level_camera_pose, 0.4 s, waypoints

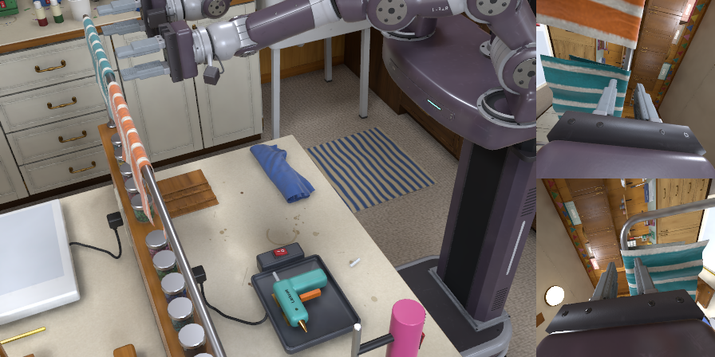R -348 507 1114, -93 0 -37, 0 100 0, 32. L -275 507 933, -93 1 -37, -1 -100 1, 32. Base. Camera 1780, -3 64 77, 100 4 0
R413627528407500463500600500032 L431627483407501463499400501032 B500500500

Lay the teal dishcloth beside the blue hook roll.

R406627526 L424627480407501463498400501032
